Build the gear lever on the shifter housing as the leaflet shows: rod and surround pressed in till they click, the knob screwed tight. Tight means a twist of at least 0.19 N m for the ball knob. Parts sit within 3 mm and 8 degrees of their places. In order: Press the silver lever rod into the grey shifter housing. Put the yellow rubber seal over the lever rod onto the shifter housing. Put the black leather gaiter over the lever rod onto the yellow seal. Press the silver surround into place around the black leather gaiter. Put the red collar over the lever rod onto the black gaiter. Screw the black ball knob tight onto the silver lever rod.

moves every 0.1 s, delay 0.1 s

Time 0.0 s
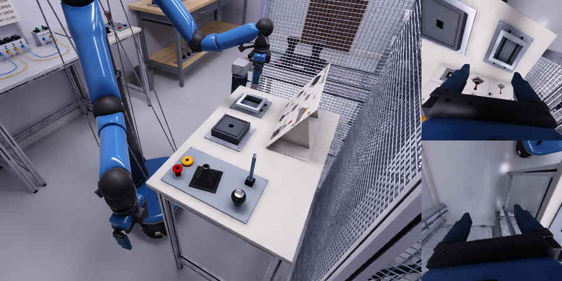C543 R442678334500600500529500596094e415621410 L555649512500600500530500596094e483615538

hold
B500497500
B501489500
B501477501
B502467501
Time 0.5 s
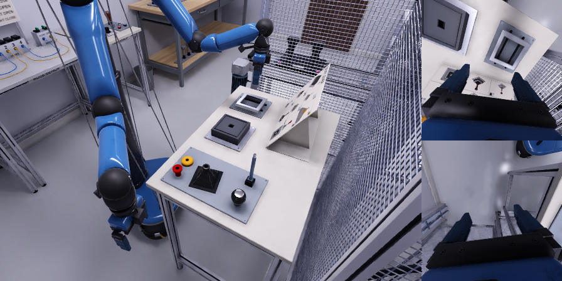C543 R441677331500600499529501596094e414621405 L554649509500600499529501596094e482615534

B502458501
B503452502
R499502497 B503449502
B503449502
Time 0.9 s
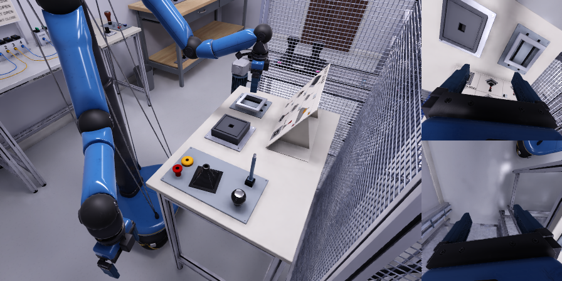C543 R437679310500600500529500596094e409621385 L548649488500600500529500596094e477615515

B503451502
B503456502
B502463501
B501471501
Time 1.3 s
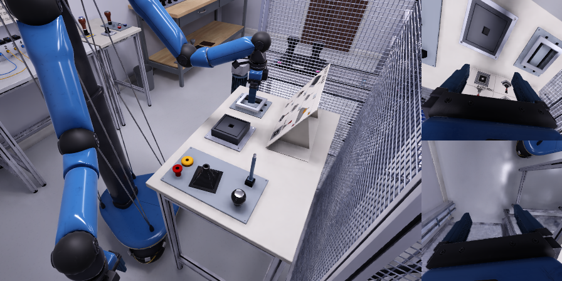C543 R433679291500600500528500596094e405621366 L544649470500600500529500596094e472615496

B501481500
hold
hold
hold
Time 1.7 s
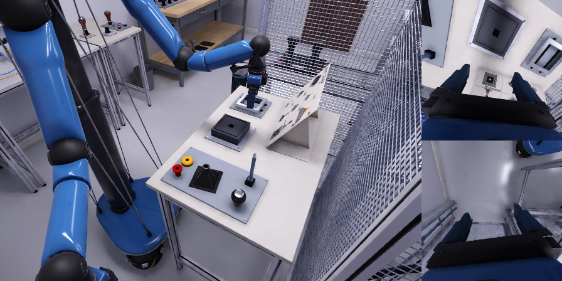C543 R432679286500600500528500596094e404621361 L543649464500600500529500596094e471615491

hold
hold
hold
hold
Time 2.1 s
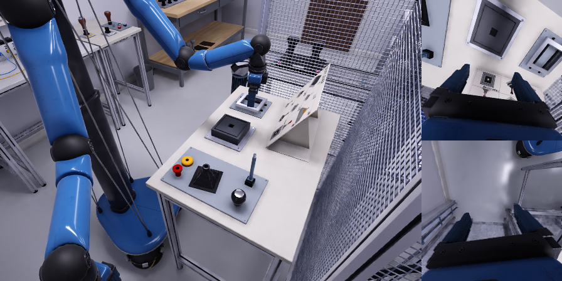C543 R433678287500600500528500596094e404621362 L543649466500600500528500596094e471615491

hold
hold
hold
R510497512500499499460 L503505514499501498476
